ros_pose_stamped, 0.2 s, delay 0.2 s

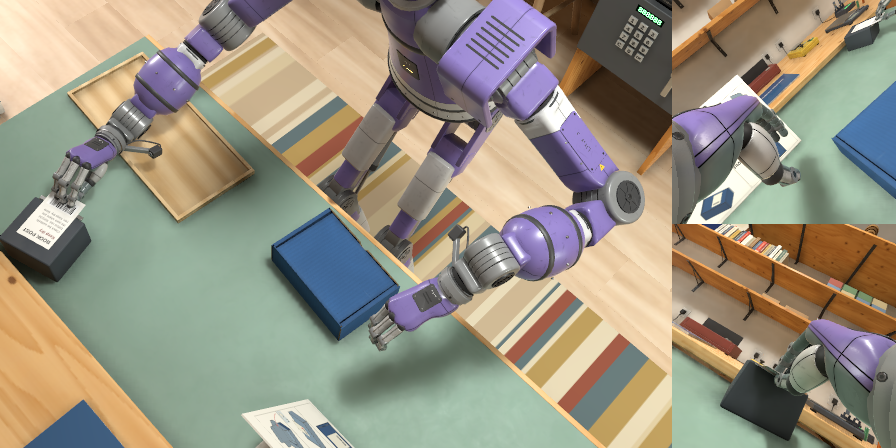R 654 -299 815, 84 26 -47, 45 14 88, 0, tips 15 40 123, 21 53 125, 5 54 125, -12 52 122. L 418 333 907, 19 -7 -98, -92 33 -20, 51, tips 15 -14 125, 21 -80 125, 4 -80 125, -13 -81 121. Base. Camera 920 568 2167, -39 -31 -87, -71 70 7
right_pose: {position: {x: 0.6542, y: -0.2986, z: 0.8145}, orientation: {x: 0.507, y: 0.691, z: 0.414, w: 0.306}}
right_gripper: {position: 0.0000}
right_thumb: {thumb_x: 0.0154, thumb_y: 0.0401, thumb_z: 0.1233}
right_index: {index_x: 0.0209, index_y: 0.0532, index_z: 0.1250}
right_middle: {middle_x: 0.0045, middle_y: 0.0539, middle_z: 0.1248}
right_ring: {ring_x: -0.0125, ring_y: 0.0518, ring_z: 0.1221}
left_pose: {position: {x: 0.4175, y: 0.3331, z: 0.9068}, orientation: {x: -0.572, y: 0.814, z: -0.085, w: 0.059}}
left_gripper: {position: 0.0515}
left_thumb: {thumb_x: 0.0149, thumb_y: -0.0137, thumb_z: 0.1245}
left_index: {index_x: 0.0207, index_y: -0.0803, index_z: 0.1254}
left_middle: {middle_x: 0.0039, middle_y: -0.0801, middle_z: 0.1254}
left_ring: {ring_x: -0.0128, ring_y: -0.0807, ring_z: 0.1214}
base: {forward: 0.0000, left: 0.0000, turn_left: 0.000}

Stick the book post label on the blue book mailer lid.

right_pose: {position: {x: 0.6499, y: -0.3003, z: 0.8328}, orientation: {x: 0.508, y: 0.691, z: 0.414, w: 0.306}}
right_thumb: {thumb_x: 0.0172, thumb_y: 0.0538, thumb_z: 0.1184}
right_index: {index_x: 0.0201, index_y: 0.0446, index_z: 0.1217}
right_middle: {middle_x: 0.0047, middle_y: 0.0498, middle_z: 0.1228}
right_ring: {ring_x: -0.0122, ring_y: 0.0484, ring_z: 0.1206}
left_pose: {position: {x: 0.4177, y: 0.3330, z: 0.9068}, orientation: {x: -0.572, y: 0.814, z: -0.085, w: 0.059}}
left_gripper: {position: 0.0517}
left_thumb: {thumb_x: 0.0150, thumb_y: -0.0134, thumb_z: 0.1245}
left_index: {index_x: 0.0207, index_y: -0.0805, index_z: 0.1255}
left_ring: {ring_x: -0.0127, ring_y: -0.0809, ring_z: 0.1215}
base: {forward: -0.0001, left: 0.0000, turn_left: 0.000}
